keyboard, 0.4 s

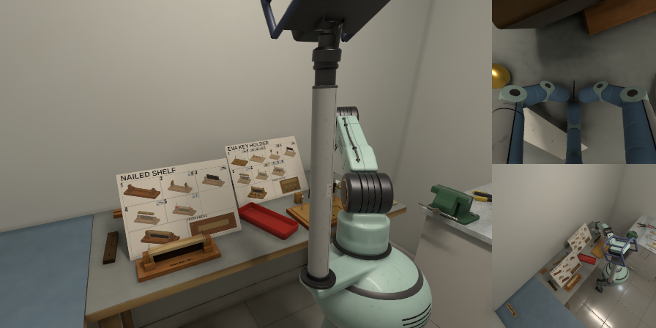R 426 634 1336, -1 100 0, -92 -1 40, 13, tips 0 -15 133, 12 8 133, -13 7 132. Base. Camera 634, 0 35 94, 100 0 0

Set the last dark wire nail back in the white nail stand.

> r6 e1
